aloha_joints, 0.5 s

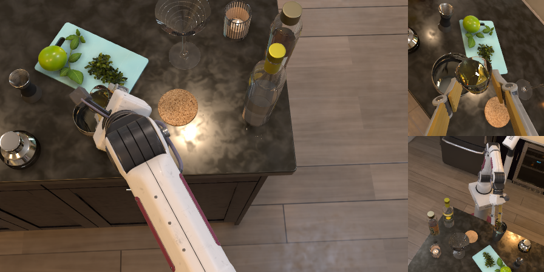R joints -72 9 79 0 51 -40, 213 583 1282, 20 62 -75, 88 22 42, 51. Camera 62 210 2115, 26 21 -94, 68 -74 2
[-1.251, 0.153, 1.378, 0.003, 0.895, -0.694, 0.36]

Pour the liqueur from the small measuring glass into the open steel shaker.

[-1.259, 0.179, 1.348, -0.002, 0.889, -1.094, 0.29]
